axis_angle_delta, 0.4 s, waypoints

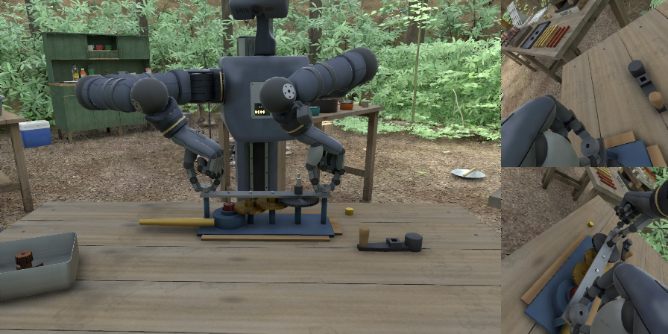R 518 -234 97, 0 -1 -100, 10 99 -1, 9, tips 15 30 124, 16 63 125, 7 45 63, -10 42 56, -22 41 51. L 571 19 97, -1 0 -100, 6 -100 0, 9, tips 17 -30 124, 15 -63 125, 7 -45 63, -10 -42 56, -22 -42 51. Base. Camera 1305 -274 360, -95 17 -27, 18 98 -1

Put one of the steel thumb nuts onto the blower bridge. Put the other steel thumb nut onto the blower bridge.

right position: -0.1 0.0 0.0; rotation: 0.01 0.00 -1.00 42.4; gripper: 0.0; thumb: 0.2 1.6 -0.5; index: 0.2 -1.5 -0.5; middle: 0.0 0.0 0.0; ring: 0.0 0.0 0.0; little: 0.1 -0.1 0.1
left position: 0.1 -0.2 0.0; rotation: -0.01 -0.01 -1.00 43.0; gripper: 0.0; thumb: -0.1 -1.6 -0.5; index: 0.3 1.6 -0.6; middle: 0.0 0.0 0.0; ring: 0.0 -0.1 -0.1; little: 0.1 0.0 0.0
base: 0.0 0.0 0.0
